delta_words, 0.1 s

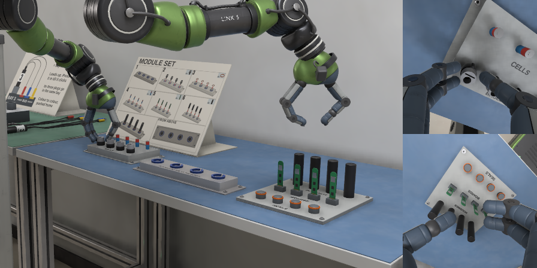R 235 205 1149, 0 100 0, -100 0 -4, 32, tips 0 -25 129, 12 24 131, -12 24 131. L -292 341 1643, -1 100 0, 95 1 -30, 25, tips 0 22 145, 12 -21 147, -12 -21 147. Base. Camera 388, 0 20 98, 100 -2 0

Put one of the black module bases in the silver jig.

R right 0 open 1t500500500i500501500m500501500 L close 8t500496500i500506500m500506500 B500500500
